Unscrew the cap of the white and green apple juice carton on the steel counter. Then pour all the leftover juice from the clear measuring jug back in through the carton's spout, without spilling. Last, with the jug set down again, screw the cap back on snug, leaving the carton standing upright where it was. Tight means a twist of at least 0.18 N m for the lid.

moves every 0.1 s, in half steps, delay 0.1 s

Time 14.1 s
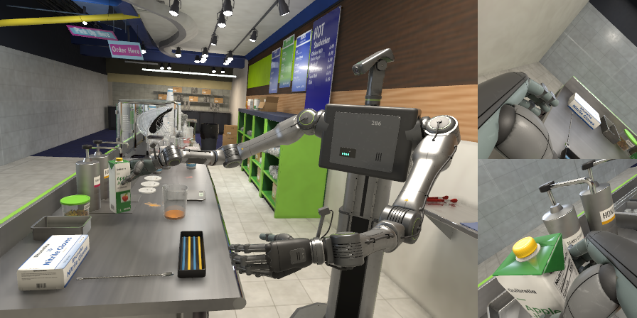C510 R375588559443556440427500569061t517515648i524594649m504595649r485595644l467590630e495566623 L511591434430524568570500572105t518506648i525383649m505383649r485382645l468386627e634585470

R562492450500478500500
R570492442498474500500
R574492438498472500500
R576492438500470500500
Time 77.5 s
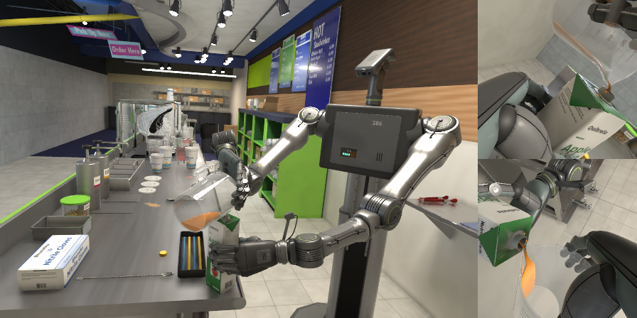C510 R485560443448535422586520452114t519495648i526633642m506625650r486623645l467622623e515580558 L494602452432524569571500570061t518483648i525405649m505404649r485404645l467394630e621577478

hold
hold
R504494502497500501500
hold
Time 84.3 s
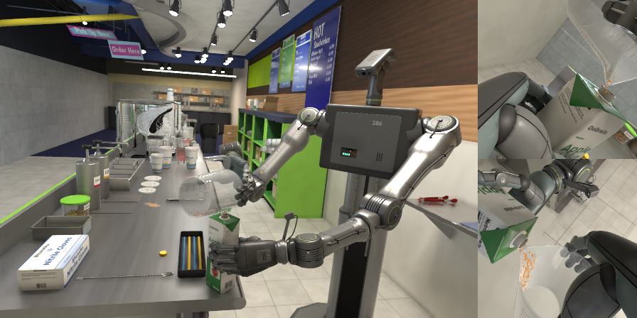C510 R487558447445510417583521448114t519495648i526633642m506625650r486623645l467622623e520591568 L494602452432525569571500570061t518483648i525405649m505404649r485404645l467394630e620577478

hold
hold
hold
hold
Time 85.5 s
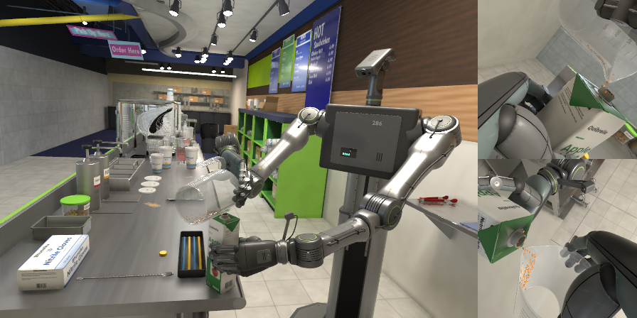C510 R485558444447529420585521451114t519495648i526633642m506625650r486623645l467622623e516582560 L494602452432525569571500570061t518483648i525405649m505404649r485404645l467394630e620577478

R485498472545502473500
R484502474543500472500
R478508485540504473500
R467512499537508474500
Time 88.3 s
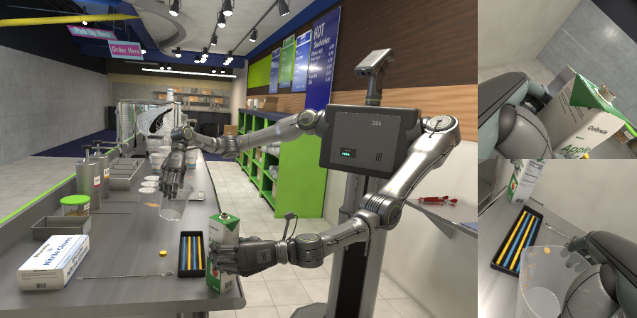C510 R439592547500600501492501400114t519496648i526633642m505625650r486623645l467622623e493555635 L494602452432525569571500570061t518483648i525405649m505404649r485404645l467394630e621577478

R468530638490544479500
R469532632489542481500
R473532614492536485500
R479534592493528488500
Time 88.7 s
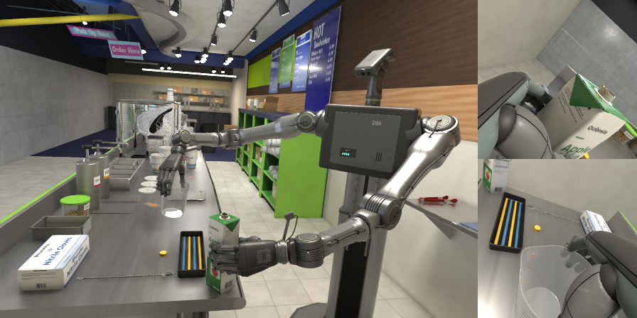C510 R434598569512599494467498406114t519496648i526633642m505625650r486623645l467622623e497546653 L494602452432525569571500570061t518483648i525405649m505404649r485404645l467394630e621577478

R487532563497518492500
R495528538498512495500
R500520518
R504514506
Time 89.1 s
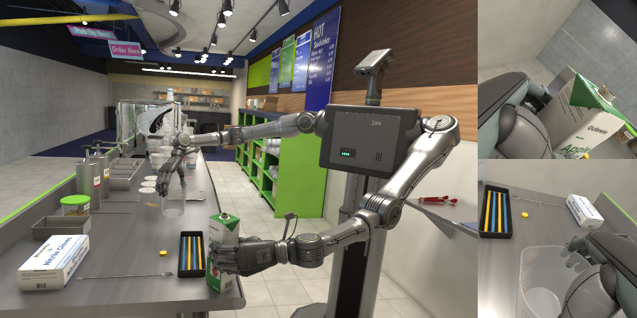C510 R431604581517598489455498411114t519496648i526633642m505625650r486623645l467622623e500544659 L494602452432525569571500570061t518483648i525405649m505404649r485404645l467394630e621577477

hold
hold
R504496502
hold
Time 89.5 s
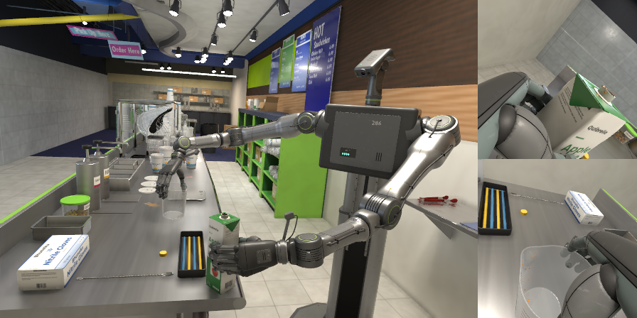C510 R431606582517598489454498411114t519496648i526633642m505625650r486623645l467622623e501546659 L494602452432525569571500570061t518483648i525405649m505404649r485404645l467394630e621577477

hold
hold
R504498502
R504502500
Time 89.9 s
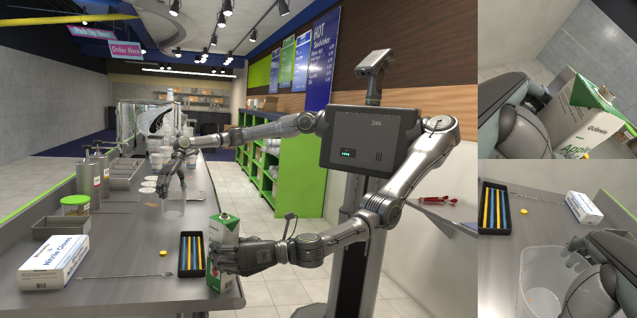C510 R431606582517598489454498411114t519496648i526633642m505625650r486623645l467622623e501546659 L494602452432525569571500570061t518483648i525405649m505404649r485404645l467394630e621577477

R504504500
R504506500
R504506502
R504510502
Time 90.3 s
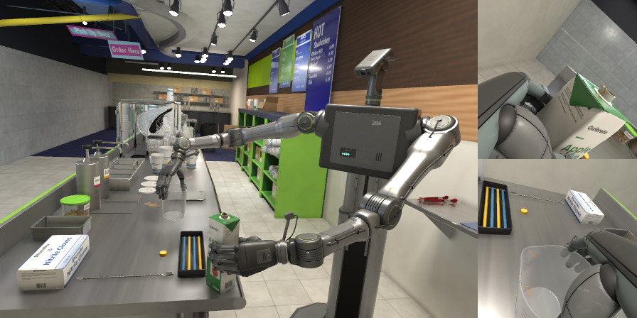C510 R431607582517598489454498411114t519496648i526633642m505625650r486623645l467622623e501547659 L494602452432525569571500570061t518483648i525405649m505404649r485404645l467394630e621577477

R504494502 L505496503500500500500
hold
hold
hold
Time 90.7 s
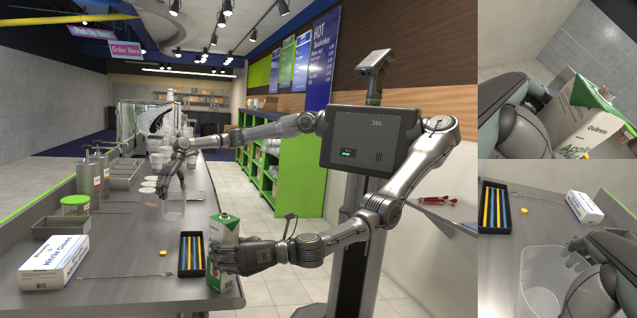C510 R430607582518598489454498411114t519496648i525633642m505625650r486623645l467622623e501547659 L494602452432525569571501570061t518483648i525405649m505404649r485404645l467394630e620577477

R504494500
hold
hold
hold
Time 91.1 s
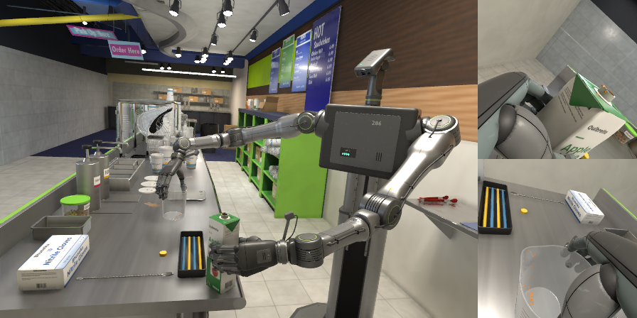C510 R431607582517598489454498411114t519496648i526633642m505625650r486623645l467622623e501547659 L494602452432525569571500570061t518483648i525405649m505404649r485404645l467394630e621577477

R504498502t498511501i499484505m501487501
Rt500503501i500496502m500497501
Rt500499500i500501500m500501500
Rr500501500l500501499
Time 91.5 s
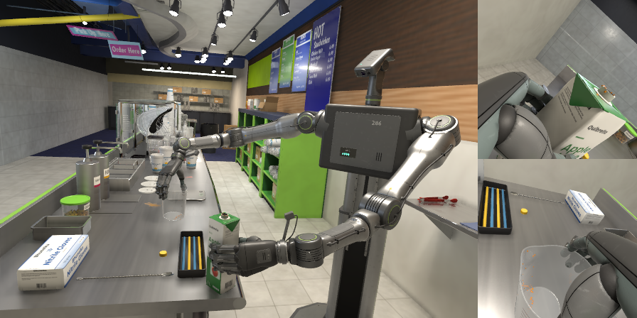C510 R431607582517598489454498411114t518495648i525635641m505626650r486623645l467622623e501547659 L494602452432525569571501570061t518483648i525405649m505404649r485404645l467394630e621577477

Rt500501500i500499500m500500499r500502500l500502499
Ri500499500m500500499r500502500
Rt500497500i500501497m500503497r500504498l500504497
Rt500491499i500507494m500507495r500507496l500506496
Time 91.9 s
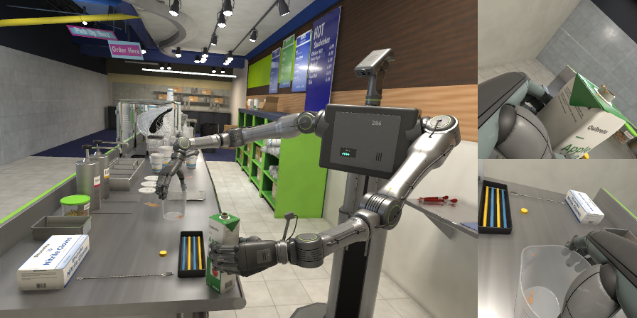C510 R431607582517598489454498411114t519493647i526637640m505628649r485625645l467624622e501547659 L494602452432525569571501570061t518483648i525405649m505404649r485404645l467394630e621577477

Rt500484494i499510490m499511491r500509495l500509494
Rt500483492i500514489m500511492r500509494l499514489
Rt501487492m500507495r500508495
Rt499495496i500505497m500502499
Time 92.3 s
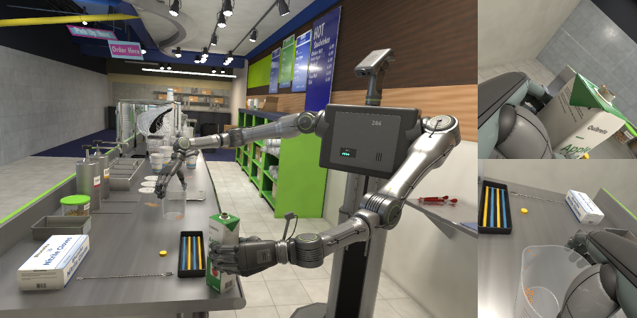C510 R431607582517598489454498411114t519478643i525647631m505638640r485634639l467632617e501547659 L494602452432525569571501570061t518483648i525405649m505404649r485404645l467394630e621577477

R504494502i500500501m500498501l499503497
R503488504i500498503l499502498
R501478503i500497503m500499501l499502499
R498464504i500497503
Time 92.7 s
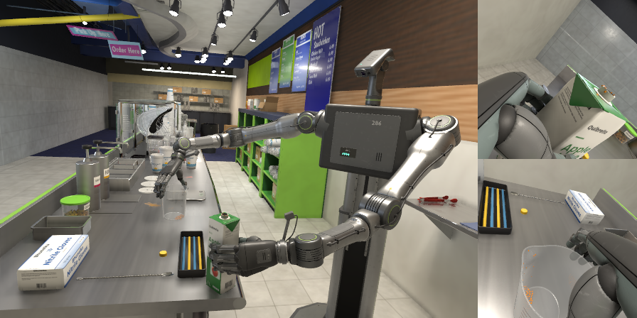C510 R431607582517598489454498411114t518473639i525651629m505639640r485639636l467634614e501546659 L494602452432525569571501570061t518483648i525405649m505404649r485404645l467394630e621577477

R496450505i500497502
R493438505i500497502
R492432503i500497502m500497502r500498502l500497502
R496436489502498501500t500504502i500495505m500494504r500494504l500494505
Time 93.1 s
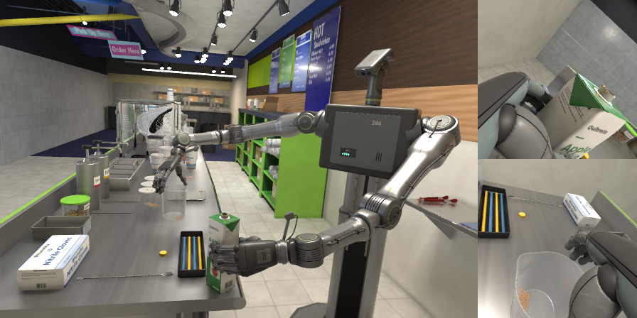C510 R429601582517598489454498411114t518473639i525647632m505639640r485639636l466636612e500541660 L494602452432525569571500570061t518483648i525405649m505404649r485404645l467394630e621577477

R499444470501496503500t500507504i500492507m500491506r500491506l500491507
R506462443503494504500t500509505i500490508m500489506r500489506l500490507
R510478420502492505500t501507504i500488508m500489505r500489505l500490507
R515492398502490505500t501505503i500488507m500489503r500489503l501491505
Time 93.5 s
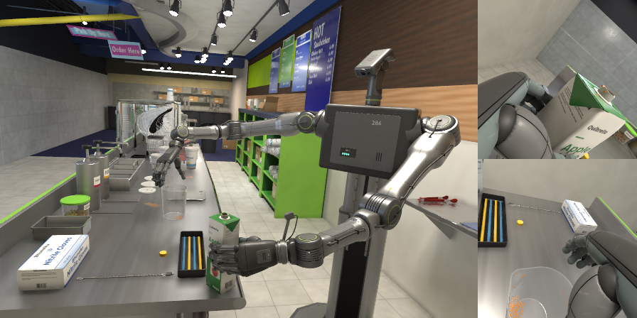C510 R428592579516598490456498410114t517479642i525639639m505630646r485630642l466627620e497538658 L494602452432525569571501570061t518483648i525405649m505404649r485404645l467394630e621577477

R517502388501490507500t500504503i500488507m500489501r500489501l501492504
R520508383503490508500t500506503i500489505m500490500r500490500l501494503
R520512383503490508500t500508503i500489503m500490500r500490500l500497502
R519516384503490508500t500510502i500489501m500490500r500490500
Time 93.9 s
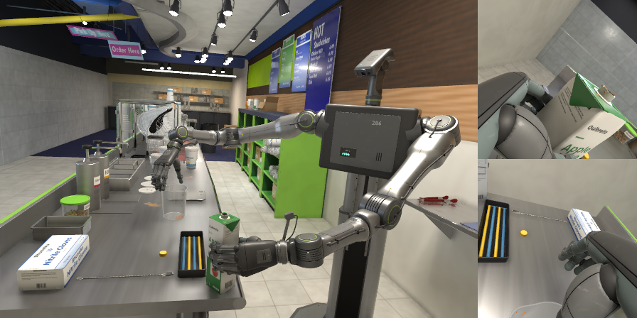C510 R430592561514599492461498408114t518485646i525625648m505616649r485616645l467617625e494547646 L494602452432525569571500570061t518483648i525405649m505404649r485404645l467394630e621577478

R516522385503490508500t500510501i500492500m500489500r500489500l500499501
R518528386503490508500t500509500i500492500m500489500r500489500l500496502
R517532388503490508500t500509499i500491500m500489500r500489500l500493503
R519538389503490508500t500509500i500489500m500489500r500489500l500492503
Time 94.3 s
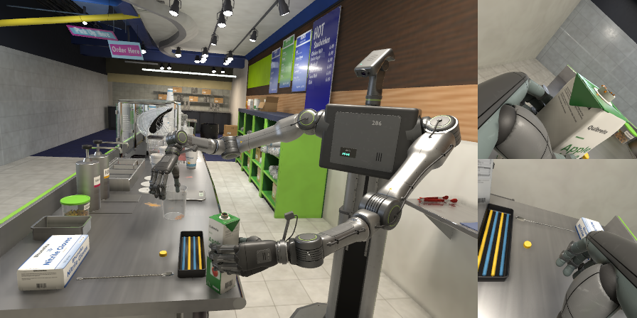C510 R432596543510599495466499406092t518498648i525613649m505603649r486603645l467614627e492558629 L494602452432525569571500570061t518483648i525405649m505404649r485404645l467394630e621577478

R518542391503490508500t500510500i500489500m500489500r500489500l500491502
R517548393501490507500t500511500i500489500m500495500r500495500l500490501
R518550395501490507500t500512500i500489500m500495500r500496500l500490500
R517554397501490507500t500511500i500489500l500490500
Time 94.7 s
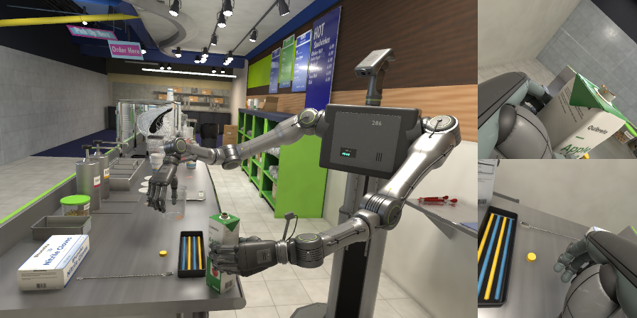C510 R435603525507600497471499404068t518509648i525599649m505590649r486590645l467602630e494567611 L494602452432525569571501570061t518483648i525405649m505404649r485404645l467394630e621577478

R516556399503492508500t500511500i500495500l500495500
R515560401503492508500t500504500i500495500l500495500
R516558403503492508500t500503500
R515554411501492507500t500501500i500498500m500499500
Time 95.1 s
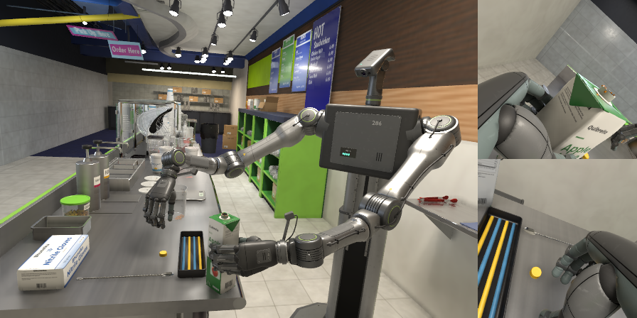C510 R436613508504600498476499403049t518522648i525590649m505588649r486589645l467593630e497572593 L494602452432525569571501570061t518483648i525405649m505404649r485404645l467394630e621577478

R515546425501494507500t500499500i500501500m500500501
R511536445502496505500t499500500i500501500m500501500
R509524464t500506499i500497500m500499500
Rt500502500i500499500m500500499
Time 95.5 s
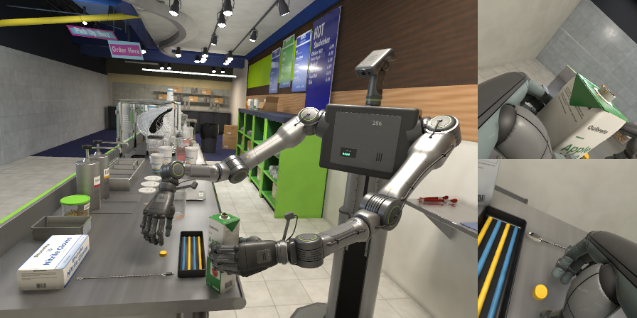C510 R438622495501600500480500402049t518521648i525589649m505588649r486589645l467591630e500573579 L494602452432525569571501570061t518483648i525405649m505404649r485404645l467394630e621577478

R504502493499498502500t501504500i500499500m500499500
Rt500498500i500501500
Rt500499500
hold
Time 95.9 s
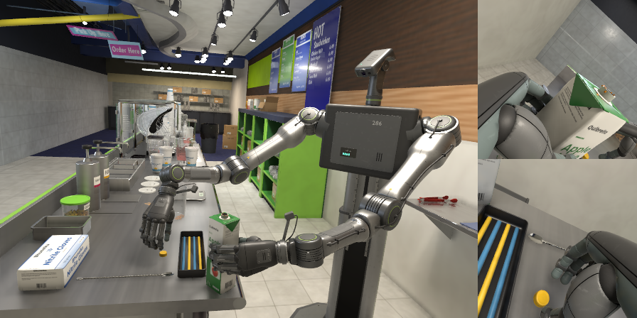C510 R438623492500600500482500402044t518525648i525587649m505587649r486589645l467591630e501573576 L494602452432525569571501570061t518483648i525405649m505404649r485404645l467394630e621577478

Rm500501500
hold
hold
R502498501
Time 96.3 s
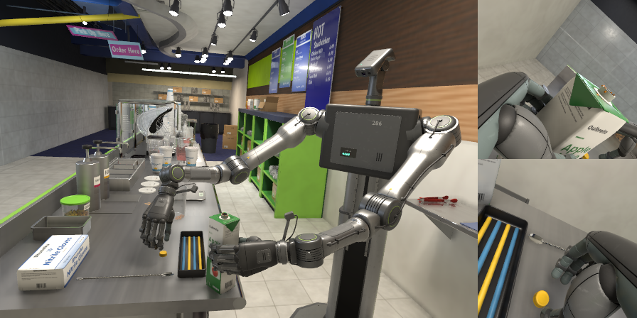C510 R438623492500600500482500402046t518524648i525587649m505588649r486589645l467591630e501573576 L494602452432525569571501570061t518483648i525405649m505404649r485404645l467394630e621577478

hold
hold
R504496502
hold
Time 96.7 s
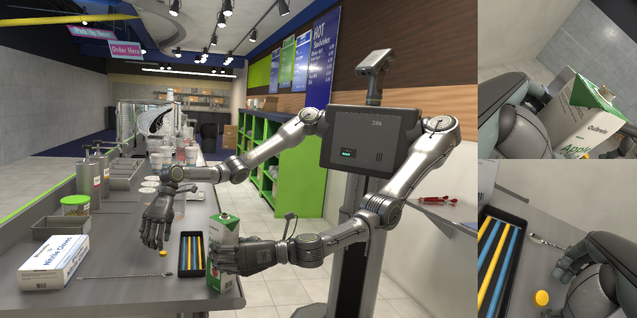C510 R438623492500600500482500402046t518524648i525587649m505588649r486589645l467591630e501573576 L494602452432525569571501570061t518483648i525405649m505404649r485404645l467394630e621577478

hold
R504500502m500499500
R504504502t500503500i500497500m500497500r500496500l500496500
R506512501t500504500i500498500m500499500
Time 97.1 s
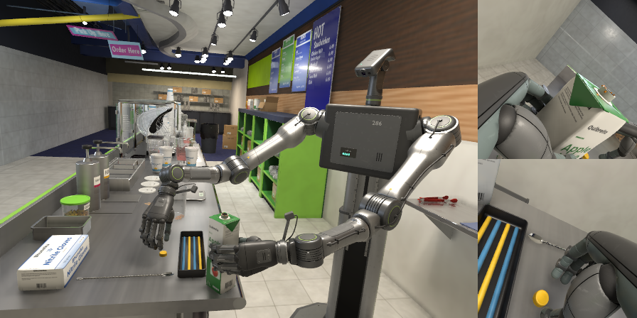C510 R438623492500600500482500402046t518524648i525587649m505588649r486589645l467591630e501573576 L494602452432525569571501570061t518483648i525405649m505404649r485404645l467394630e621577478

R506518501t500500501i500500501m500499500r500499500l500499500
R508524502t500501500i500500501m500499500r500499500l500499500
R508528502499502502500t500507499i500496500m500497500
R508528502t500501500i500498500m500499500l500499500
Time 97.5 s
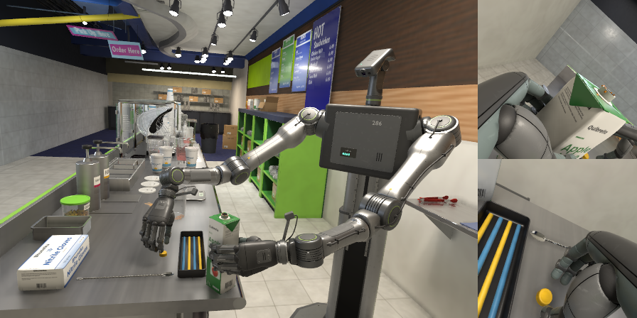C510 R439627492500600500482500402043t518526648i525586650m505586649r486586645l467588630e502574576 L494602452432525569571501570061t518483648i525405649m505404649r485404645l467394630e621577478

R508526502
R506520501i500501500
R506514501
hold
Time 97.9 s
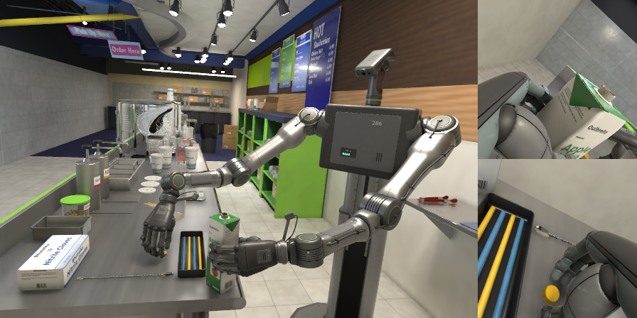C510 R439631492500600500481500402039t518527648i525584650m505585649r486585645l467588630e503576576 L494602452432525569571501570061t518483648i525405649m505404649r485404645l467394630e621577478

hold
Rt500502500i500497500m500498500r500498500l500498500
Rt500506500i500494500m500495500r500495500l500495500
hold
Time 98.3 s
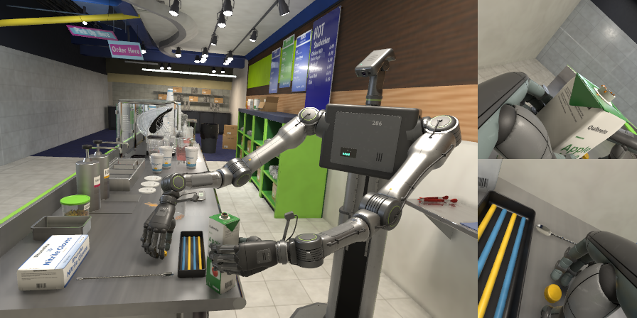C510 R439632492500600500481500402040t518527648i525584649m505585649r486585645l467587630e503576576 L494602452432525569571501570061t518483648i525405649m505404649r485404645l467394630e621577478

Rt500506500i500494500m500495500r500495500l500495500
Rt500506500i500494500m500495500r500495500l500495500
Rt500506500i500494500m500495500r500495500l500495500
Rt500506500i500494500m500495500r500495500l500495500
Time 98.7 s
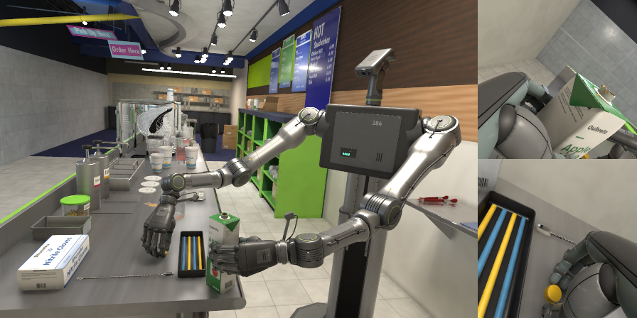C510 R439632492500600500481500402028t518531649i525576650m505579649r486578645l467581630e503576576 L494602452432525569571501570061t518483648i525405649m505404649r485404645l467394630e620577478

R504500500498500499500t500507500i500494500m500495500r500495500l500495500
Rt500502499i500499499m500495500r500495500l500495500
Rm500495500r500495500l500495500
R504502502t501510497i500494498m500499499r500494500l500493500
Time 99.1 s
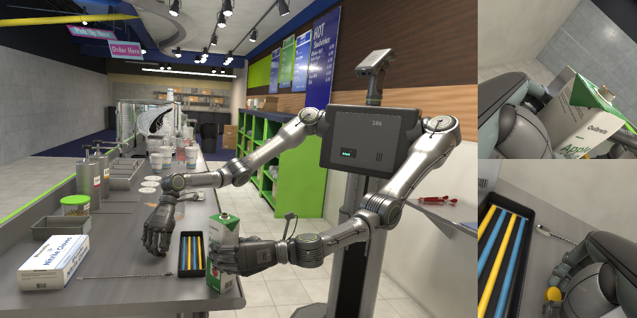C510 R439632492500600500481500402021t517533649i525572650m505573649r486572645l467575630e503576576 L494602452432525569571501570061t518483648i525405649m505404649r485404645l467394630e620577478

Rt502518496i500490498m500499499
Rt502524494i499488497m500497498
Rt502524493i499488496m500495497
Rt502522494i499487496
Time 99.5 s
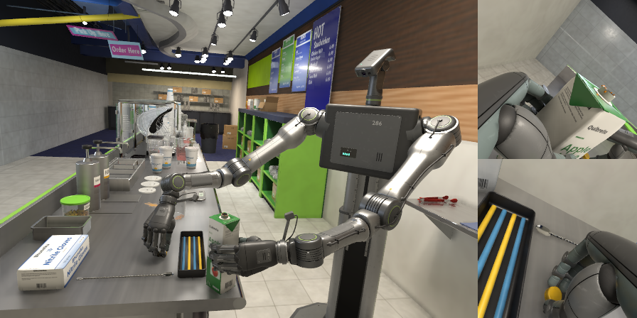C510 R439632492500600499481499402019t517536648i526572650m505573649r486566645l467568630e503576576 L494602452432525569571501570061t518483648i525405649m505404649r485404645l467394630e621577478

hold
hold
R504492502t502521494
R504484502
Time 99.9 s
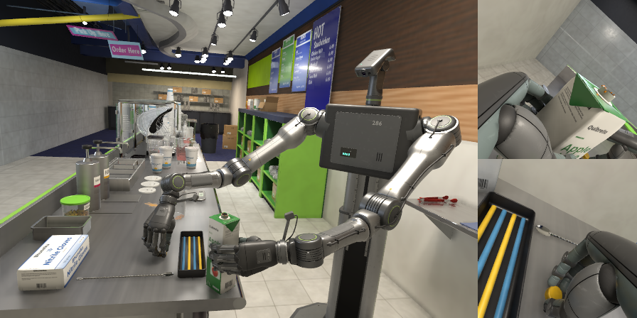C510 R439632492500600499481499402018t517537648i526572650m505574649r486566645l467568630e503576576 L494602452432525569571501570061t518483648i525405649m505404649r485404645l467394630e621577478

R506464501
R508444497500496500500
R518422491500490500500
R526404484500482500500
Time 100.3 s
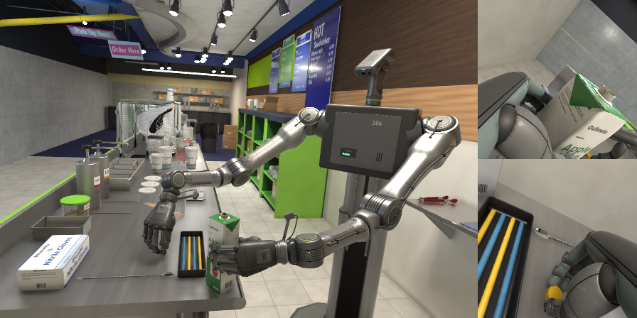C510 R440628492500600499481499402018t517537648i526572650m504574649r486566645l467568630e503575577 L494602452432525569571500570061t518483648i525405649m505404649r485404645l467394630e621577478

R539388475500474500500
R550380467500466500500
R558374459500458500500
R564374456500454500500t503520494i498485495m501493498
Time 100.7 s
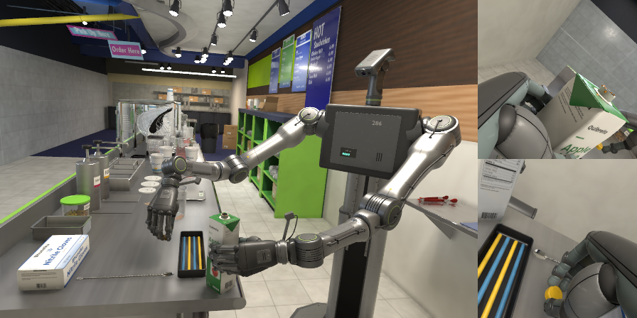C510 R444612489500600499493499400018t517537648i526572650m504574649r486566645l467568630e500571576 L494602452432525569571501570061t518483648i525405649m505404649r485404645l467394630e621577478

R567376455500452500500
R569380454501450498500
R570388452501450498500
R571396450501450498500
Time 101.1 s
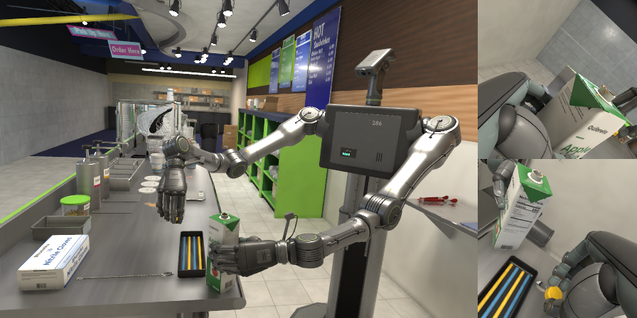C510 R454593481499600499519499402018t518537648i525572650m505574649r486566645l467568630e498563568 L494602452432525569571501570061t518483648i525405649m505404649r485404645l467394630e621577478

R571408450503450499500
R571418450500450500500
R570430452500450500500
R570442452500450500500
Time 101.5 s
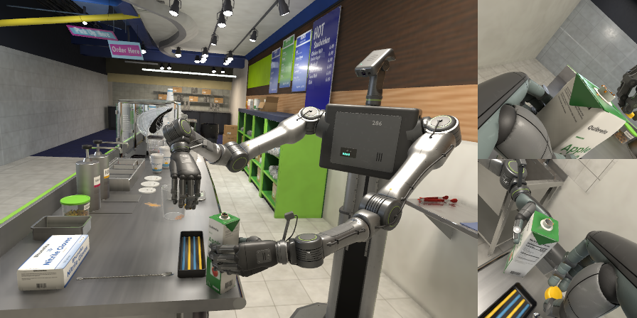C510 R465577473500600499546500411018t518537648i525572650m505574649r486566645l467568630e498553556 L494602452432525569571501570061t518483648i525405649m505404649r485404645l467394630e621577478

R570454452501450498500
R570464452501450498500
R570474452500450500500
R570484452502450501500
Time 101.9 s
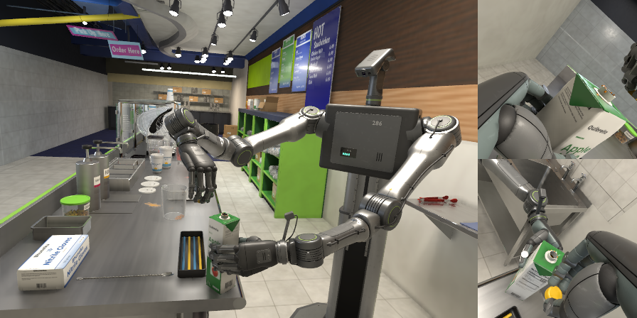C510 R476569465500600499569499428018t518537648i525572650m505574649r486566645l467568630e502544544 L494602452432525569571501570061t518483648i525405649m505404649r485404645l467394630e621577478

R569492454502452501500
R566498457502454501500
R558506464500462500500
R547512472500470500500
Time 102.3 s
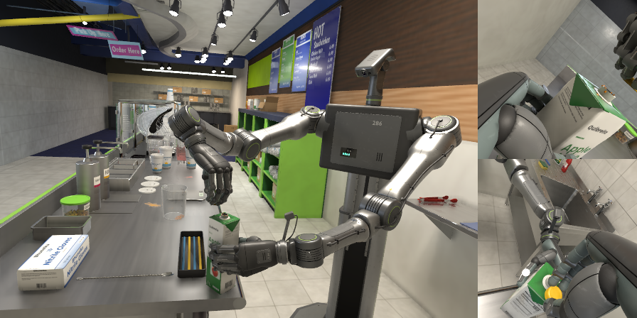C510 R487568458500600500587500450018t518537648i525572650m505574649r486566645l467568630e509536532 L494602452432525569571501570061t518483648i525405649m505404649r485404645l467394630e621577478

R532518485500480500500
R521518493
R512516499
R508512502
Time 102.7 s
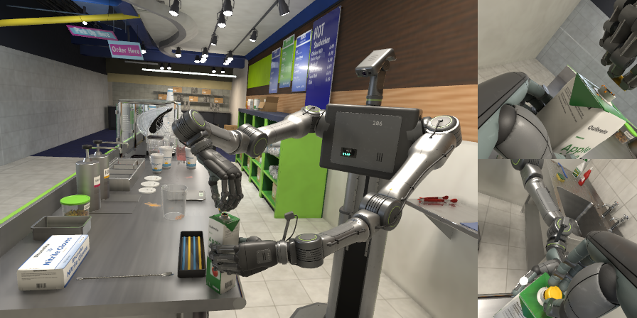C510 R492571453501600500593500463018t518537648i525572650m505574649r486566645l467568630e513531526 L494602452432525569571501570061t518483648i525405649m505404649r485404645l467394630e620577478

hold
hold
R507498504t501520494
hold
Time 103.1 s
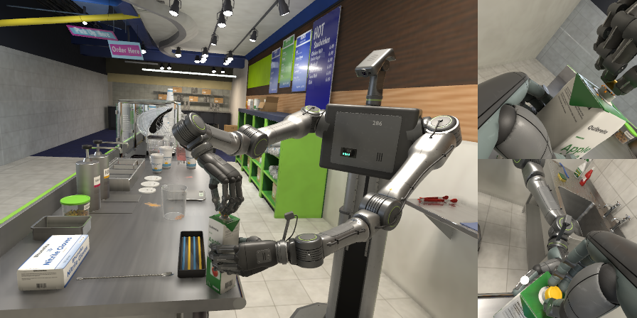C510 R492573453501600500593500463018t518537648i525572650m505574649r486566645l467568630e514532525 L494602452432525569571501570061t518483648i525405649m505404649r485404645l467394630e621577478

hold
hold
hold
hold
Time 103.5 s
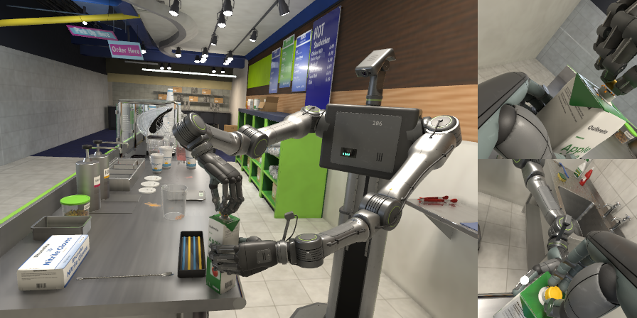C510 R492573453500600500593500463018t517537648i525572650m505574649r486566645l467568630e514532525 L494602452432525569571501570061t518483648i525405649m505404649r485404645l467394630e621577478

R508498506
hold
hold
Rt503519494m500492497
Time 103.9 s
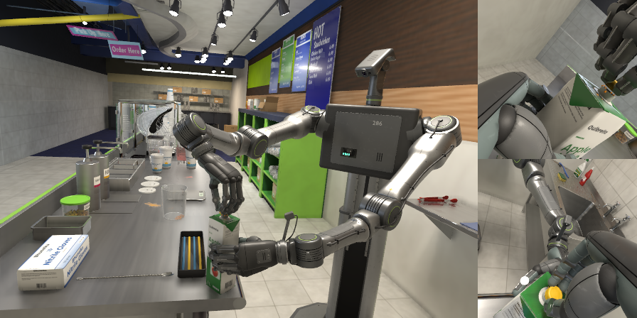C510 R493573453500600500593500463018t517537648i525572650m505574649r486566645l467568630e513533526 L494602452432525569571501570061t518483648i525405649m505404649r485404645l467394630e621577478

R507498504
hold
hold
hold
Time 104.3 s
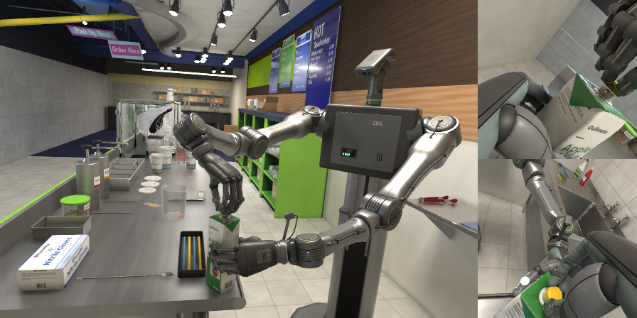C510 R493573453500600500593500463018t517536648i525572650m505573649r486566645l467568630e513533526 L494602452432525569571501570061t518483648i525405649m505404649r485404645l467394630e621577478

R506498505
R506500505
R506502505
R507502504
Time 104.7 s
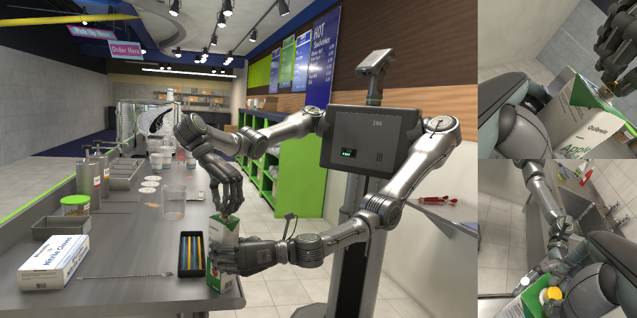C510 R493573453500600500593500463018t517536648i525572650m505573649r486566645l467568630e513534526 L494602452432525569571501570061t518483648i525405649m505404649r485404645l467394630e621577478

hold
R505500503
R505502503
R505504503
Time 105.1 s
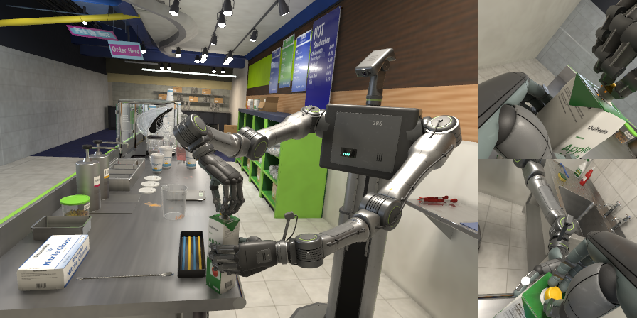C510 R493574453500600500593500463018t517536648i525572650m505573649r486566645l467568630e514534526 L494602452432525569571501570061t518483648i525405649m505404649r485404645l467394630e621577478

R505506503
R505506504
R505506504
R505506504
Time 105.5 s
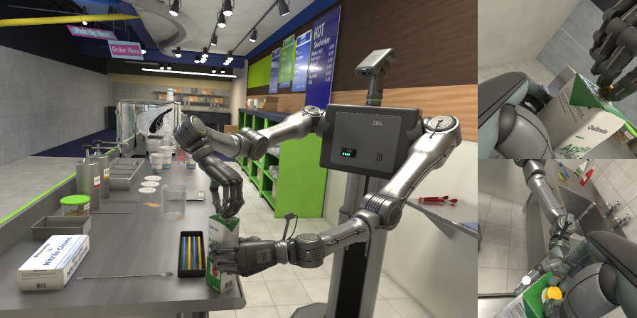C510 R493575453501600500593499463018t518536648i525572650m505573649r486566645l467568630e514535526 L493602452432525569571501570061t518483648i525405649m505404649r485404645l467394630e620577478

R505506504
R505496503
hold
Rt501520494
